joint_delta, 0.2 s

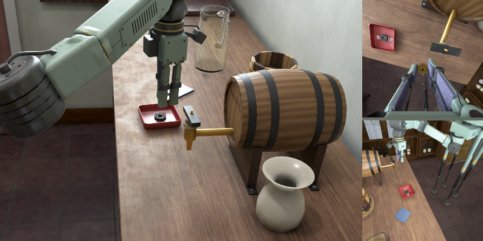R joints 56 109 -75 85 -71 106 34, 746 -95 179, 0 1 -100, 0 -100 -1, 23. Torso joints 581. Camera 387 -866 637, 39 76 -52, 90 -43 6

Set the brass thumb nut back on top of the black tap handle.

R476508485398477518420497
